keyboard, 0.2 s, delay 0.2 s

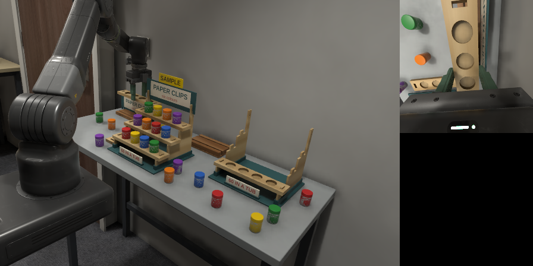R -243 411 1363, -1 100 0, 65 0 76, 49. Base. Camera 1358, 3 38 92, 100 -9 0

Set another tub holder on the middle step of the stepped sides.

> d38 r19 s20 q1 x12
